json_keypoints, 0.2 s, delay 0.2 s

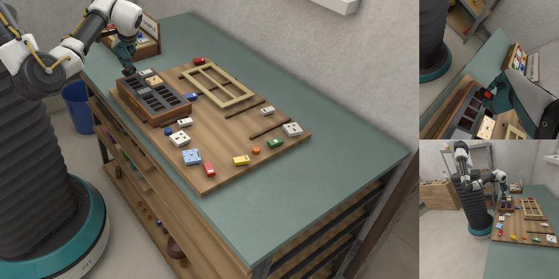R 352 -302 109, 8 -20 -98, 33 93 -16, 8, tips 15 31 124, 15 63 125, 7 45 63, -10 43 56, -22 42 50. Base. Camera -371 -1087 743, 63 39 -67, 56 -83 4
{"arm": {"points": [342.3, -278.0, 225.8, 347.3, -314.7, 110.8, 356.7, -288.7, 106.3], "thumb": [15.3, 30.8, 123.9], "index": [15.2, 63.1, 125.3], "middle": [6.8, 44.7, 62.8], "ring": [-10.4, 43.3, 55.5], "little": [-21.9, 41.6, 50.4]}, "base": [0.0, 0.0, 0.000]}

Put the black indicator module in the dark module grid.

{"arm": {"points": [342.4, -277.3, 219.2, 348.7, -310.3, 103.5, 355.4, -291.7, 100.3], "thumb": [17.2, 48.7, 117.9], "index": [18.0, 44.9, 119.1], "middle": [6.7, 44.7, 62.7], "ring": [-10.6, 43.6, 55.4], "little": [-21.5, 41.6, 50.3]}, "base": [0.0, -0.1, 0.000]}
